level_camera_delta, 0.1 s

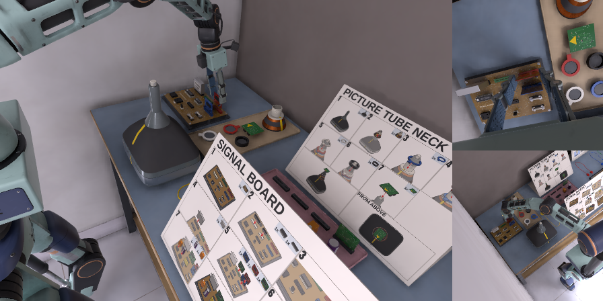R 1 533 955, 16 98 10, 53 0 -85, 55. Base. Camera 624, 4 64 76, 100 -6 0

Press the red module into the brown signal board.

R500501500500500500490 B500500500
